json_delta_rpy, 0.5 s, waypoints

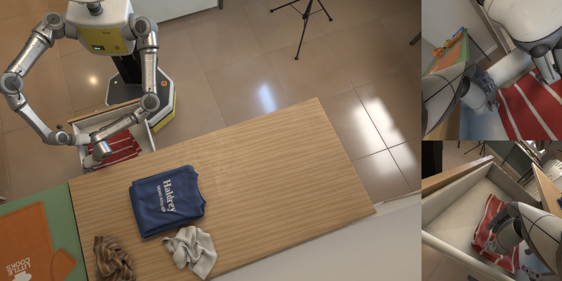R 598 -125 733, 3 -8 -100, -35 93 -9, 28, tips 15 28 134, 25 73 136, 7 73 135, -12 73 131. L 727 -76 732, 1 -1 -100, -36 93 -2, 28, tips 15 -29 134, 25 -73 135, 7 -73 135, -12 -73 131. Base. Camera 1167 595 2459, -33 -1 -94, -2 100 0

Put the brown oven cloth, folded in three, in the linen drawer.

{"right": {"position": {"x": 0.1, "y": 0.5, "z": 23.6}, "rotation": {"roll": -1.0, "pitch": -0.6, "yaw": 0.0}, "thumb": {"thumb_x": 0.3, "thumb_y": -0.1, "thumb_z": 0.0}, "index": {"index_x": 0.1, "index_y": -0.5, "index_z": -0.3}, "middle": {"middle_x": 0.0, "middle_y": 0.1, "middle_z": 0.0}, "ring": {"ring_x": 0.0, "ring_y": 0.1, "ring_z": 0.0}}, "left": {"position": {"x": -0.2, "y": 1.2, "z": 23.7}, "rotation": {"roll": -1.0, "pitch": -0.1, "yaw": 0.0}, "thumb": {"thumb_x": 0.1, "thumb_y": 0.3, "thumb_z": 0.0}, "index": {"index_x": 0.0, "index_y": -0.5, "index_z": 0.4}, "middle": {"middle_x": 0.0, "middle_y": -0.1, "middle_z": 0.0}, "ring": {"ring_x": 0.0, "ring_y": -0.1, "ring_z": 0.0}}, "base": {"forward": 0.2, "left": -0.3, "turn_left": 0.0}}
